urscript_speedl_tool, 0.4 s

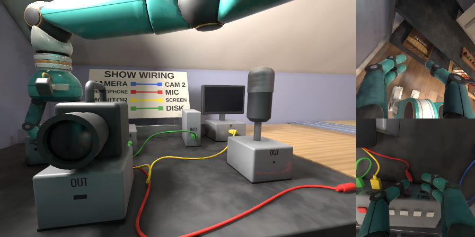R -254 92 343, -3 100 6, -90 -1 -44, 24, tips 0 -21 145, 12 20 147, -12 20 146. L -272 390 -39, -7 72 70, 73 -44 52, 40, tips 0 29 145, 12 -28 146, -12 -28 146. Base. Camera 938, 0 12 99, 100 0 0

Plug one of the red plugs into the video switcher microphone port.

speedl(in_tool([-0.011, -0.029, 0.035, 0.00, 0.08, -0.13]), a=5) # right
rq_move(203) # right
set_thumb([0.000, 0.000, 0.000]) # right
set_index([0.000, 0.000, 0.000]) # right
set_middle([0.000, 0.000, 0.000]) # right
speedl(in_tool([0.000, 0.000, 0.000, 0.00, 0.00, 0.00]), a=5) # left
rq_move(175) # left
set_thumb([0.000, 0.000, 0.000]) # left
set_index([0.000, 0.000, 0.000]) # left
set_middle([0.000, 0.000, 0.000]) # left
set_base([0.000, 0.000, 0.000])
